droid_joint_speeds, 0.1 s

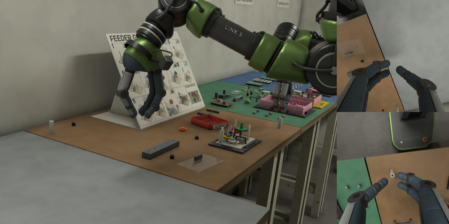R joints -5 -23 119 -39 -100 -90, 305 -267 72, -2 3 -100, 3 100 3, 19, tips 0 -19 146, 12 17 146, -12 17 146. L joints 16 -5 117 -30 -84 -134, 431 381 149, 0 0 -100, 40 92 0, 13, tips 0 16 145, 12 -14 147, -12 -14 146. Torso joints 696. Base. Camera -87 1169 391, 48 -84 -25, -86 -51 9

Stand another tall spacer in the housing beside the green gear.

[-0.02, 0.03, -0.22, 0.02, 0.13, 0.13, 0.85, 0.000, 0.000, 0.000, 0.000, 0.000, 0.000, 0.000, 0.000, 0.000, 0.00, 0.00, 0.00, 0.00, 0.00, 0.00, 0.90, 0.000, 0.000, 0.000, 0.000, 0.000, 0.000, 0.000, 0.000, 0.000, 0.000, 0.000, 0.000, 0.00]
